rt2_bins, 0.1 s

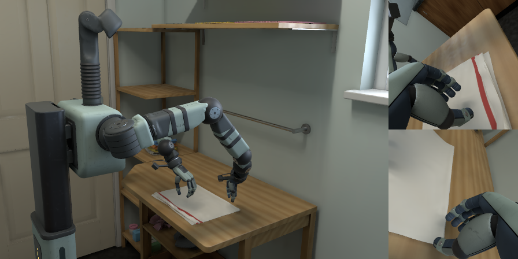R 563 -156 70, 0 -2 -100, 43 90 -1, 29, tips 13 18 104, 17 60 106, 3 60 105, -10 61 102. L 407 -40 81, 0 1 -100, -44 90 1, 30, tips 13 -18 105, 18 -60 105, 3 -60 105, -10 -61 102. Base. Camera -378 -1246 726, 55 80 -25, 83 -56 1

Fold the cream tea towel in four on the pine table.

0 130 128 127 128 128 133 170 128 130 128 128 127 128 128 128 128 128 127 128 128 120 126 128 128 121 169 128 126 128 128 129 128 128 128 128 128 129 128 128 128 128
